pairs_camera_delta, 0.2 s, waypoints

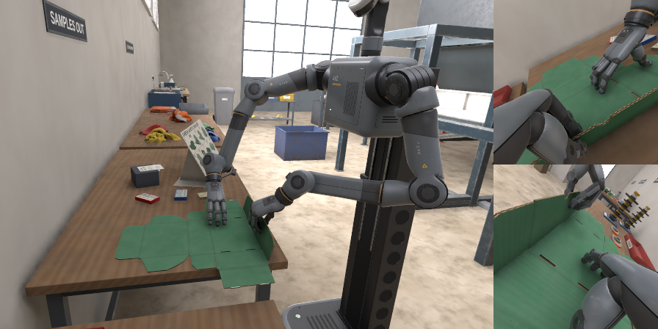R -112 205 1223, -5 96 28, 18 29 -94, 96, tips 17 -37 106, 32 130 106, 6 132 107, -21 131 104. L 42 206 1056, -10 84 53, 99 2 17, 0, tips 17 -33 122, 23 -47 124, 6 -49 123, -13 -48 121. Base. Camera 563, 4 -95 -30

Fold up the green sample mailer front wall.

R: position x=+1 y=+9 z=+5 rotation rx=+0.8 ry=-0.7 rz=-0.6 thumb thumb_x=-4 thumb_y=+2 thumb_z=+1 index index_x=+0 index_y=-1 index_z=+1 middle middle_x=+0 middle_y=-13 middle_z=+6 ring ring_x=+0 ring_y=+0 ring_z=+0 | L: position x=-6 y=+5 z=+1 rotation rx=-0.2 ry=+0.4 rz=-0.4 thumb thumb_x=+3 thumb_y=-21 thumb_z=-8 index index_x=-1 index_y=+12 index_z=-6 middle middle_x=+0 middle_y=+5 middle_z=-3 ring ring_x=+0 ring_y=+4 ring_z=-2 | base forward=+0 left=+0 turn_left=+0.0
